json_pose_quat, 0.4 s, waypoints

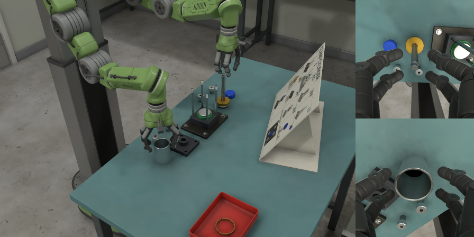R 561 -251 78, 0 0 -100, -71 -71 0, 65, tips 19 -40 147, 18 41 147, -18 40 146, -18 -40 147. L 589 140 183, 0 0 -100, 3 -100 0, 34, tips 18 25 147, 18 -25 147, -18 -25 147, -18 25 146. Base. Camera 1224 -984 935, -49 62 -61, 81 59 -5
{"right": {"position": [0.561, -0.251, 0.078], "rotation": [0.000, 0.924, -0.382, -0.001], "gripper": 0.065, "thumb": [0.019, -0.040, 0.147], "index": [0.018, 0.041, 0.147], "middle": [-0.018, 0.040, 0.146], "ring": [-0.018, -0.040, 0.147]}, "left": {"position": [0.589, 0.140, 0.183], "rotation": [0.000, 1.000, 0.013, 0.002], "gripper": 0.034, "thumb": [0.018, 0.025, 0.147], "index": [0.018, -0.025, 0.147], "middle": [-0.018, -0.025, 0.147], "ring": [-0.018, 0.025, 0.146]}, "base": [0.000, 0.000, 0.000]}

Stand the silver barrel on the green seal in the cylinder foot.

{"right": {"position": [0.560, -0.252, 0.073], "rotation": [0.004, 0.924, -0.381, 0.003], "gripper": 0.034, "thumb": [0.019, -0.023, 0.145], "index": [0.018, 0.021, 0.144], "middle": [-0.018, 0.021, 0.144], "ring": [-0.018, -0.020, 0.144]}, "left": {"position": [0.588, 0.139, 0.184], "thumb": [0.018, 0.026, 0.147]}}
